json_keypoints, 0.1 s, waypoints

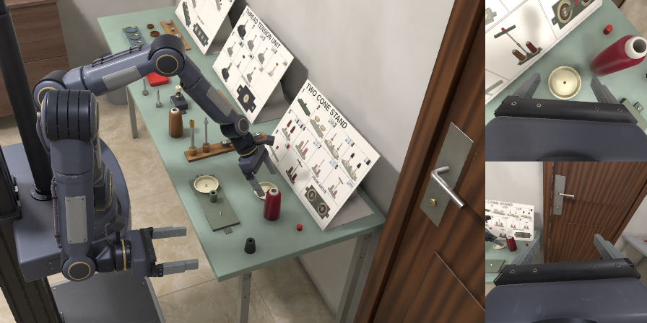R 227 -447 361, 99 -13 -11, -10 -97 24, 110. L 623 -50 57, 37 -37 -85, -71 -71 0, 102. Base. Camera 15 -1174 1302, 31 67 -67, 92 -39 4
{"right": {"points": [108.3, -431.0, 374.7, 233.1, -384.0, 345.7, 219.9, -509.5, 376.9]}, "left": {"points": [577.7, -5.0, 158.5, 579.6, -92.8, 56.6, 665.4, -6.6, 56.6]}, "base": [0.0, 0.0, 0.000]}

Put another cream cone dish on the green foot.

{"right": {"points": [108.3, -430.6, 374.7, 233.2, -383.7, 345.8, 219.9, -509.1, 377.1]}, "left": {"points": [577.5, -4.1, 157.1, 579.1, -91.9, 55.2, 665.1, -5.9, 55.0]}, "base": [0.3, -0.8, 0.000]}
